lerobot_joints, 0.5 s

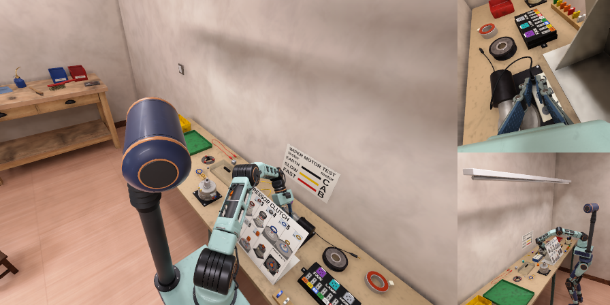R joints -36 72 -25 62 -14 78 127, 563 60 73, -15 -71 -69, -98 17 4, 12. Torso joints 395. Base. Camera -166 -258 1048, 52 62 -59, 79 -62 5
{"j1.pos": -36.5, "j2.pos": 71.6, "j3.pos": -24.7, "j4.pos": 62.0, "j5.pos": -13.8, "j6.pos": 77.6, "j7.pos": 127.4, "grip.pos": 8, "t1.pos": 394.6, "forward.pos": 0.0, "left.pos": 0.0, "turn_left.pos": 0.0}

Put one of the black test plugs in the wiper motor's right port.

{"j1.pos": -36.1, "j2.pos": 69.5, "j3.pos": -24.3, "j4.pos": 64.7, "j5.pos": -13.1, "j6.pos": 75.6, "j7.pos": 126.3, "grip.pos": 0, "t1.pos": 393.5, "forward.pos": 0.0, "left.pos": 0.1, "turn_left.pos": 0.0}
